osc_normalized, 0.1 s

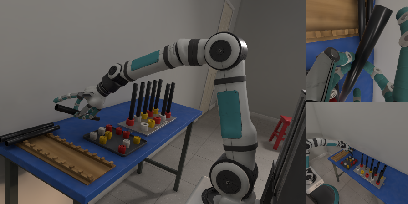R 703 -5 134, 62 17 -76, 52 -82 24, 66, tips 0 -19 145, 97 -32 140, 12 16 147, -50 68 147, -17 -7 146. Base. Camera 46 652 475, 42 -87 -26, -87 -47 17

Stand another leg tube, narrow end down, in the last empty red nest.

[-0.057, -0.124, 0.038, 0.077, -0.046, -0.049, 0.35, 0.000, 0.000, 0.000, 0.000, 0.000, 0.000, 0.000, 0.000, 0.000, 0.000, 0.000, 0.000, 0.000, 0.000, 0.000, 0.000, 0.000, 0.000]
